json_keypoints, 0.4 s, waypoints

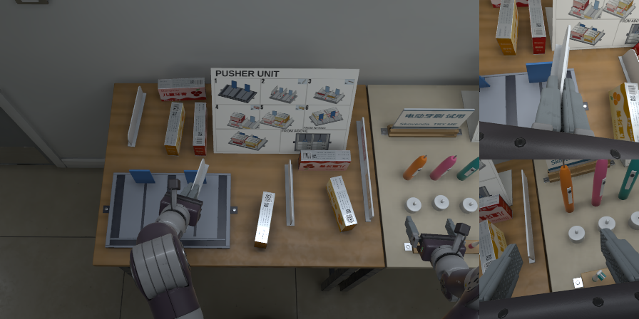R 434 -352 1033, 78 1 -62, 0 -100 -1, 94. L 481 265 1044, 74 -16 -65, -21 -98 0, 6. Base. Camera 79 116 2254, 38 2 -92, 7 -100 0
{"right": {"points": [340.2, -352.9, 1107.5, 434.1, -294.8, 1033.7, 434.4, -408.8, 1032.4]}, "left": {"points": [392.5, 284.8, 1122.5, 478.5, 252.5, 1044.3, 484.1, 278.2, 1044.3]}, "base": [0.0, 0.0, 0.000]}

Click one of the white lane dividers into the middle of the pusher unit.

{"right": {"points": [340.4, -352.8, 1107.4, 434.4, -294.9, 1033.5, 434.6, -408.9, 1032.4]}, "left": {"points": [403.9, 343.5, 1073.5, 495.5, 337.2, 995.7, 494.8, 357.1, 995.7]}}
